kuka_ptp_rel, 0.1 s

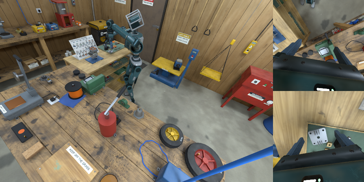R joints 54 85 -71 111 -99 76 -38, 359 -425 957, 0 0 -100, 90 -43 0, 104. L joints 151 56 -118 88 -59 115 -150, 390 357 1351, 0 0 -100, 0 100 0, 110. Torso joints 488. Base. Camera 491 1623 1887, -26 -67 -69, -96 25 12

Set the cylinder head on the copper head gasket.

R: PTP_REL {A1 -1.16, A2 1.10, A3 -0.89, A4 -0.07, A5 -0.23, A6 -2.35, A7 -1.14}
